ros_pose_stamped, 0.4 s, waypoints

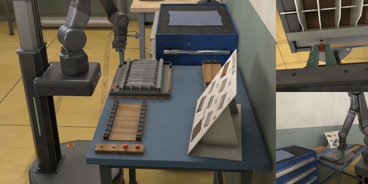R 295 84 64, 0 0 -100, 0 -100 0, 13. Base. Camera 584 -1817 853, -10 89 -45, 100 9 -3
pose: {position: {x: 0.2953, y: 0.0843, z: 0.0643}, orientation: {x: 1.000, y: 0.002, z: 0.002, w: 0.001}}
gripper: {position: 0.0131}
base: {forward: 0.0000, left: 0.0000, turn_left: 0.000}

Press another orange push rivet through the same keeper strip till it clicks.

pose: {position: {x: 0.2965, y: 0.0855, z: 0.0602}, orientation: {x: 1.000, y: 0.001, z: 0.002, w: -0.001}}
gripper: {position: 0.0001}
base: {forward: 0.0000, left: -0.0001, turn_left: 0.000}
